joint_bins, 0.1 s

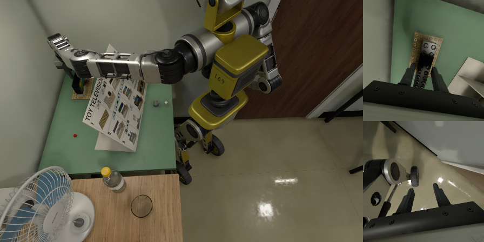R joints -44 0 9 100 8 -58 -22, 85 -271 576, 0 0 -100, 18 -98 0, 48. L joints 80 44 -97 45 -85 74 -36, 554 428 858, 1 0 -100, -60 -80 0, 40. Torso joints 431. Base. Camera -339 532 1677, 36 -36 -86, -66 -75 4

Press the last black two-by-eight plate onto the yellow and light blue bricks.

128 128 128 128 128 128 128 110 129 129 128 130 128 129 129 92 128 128 128 128
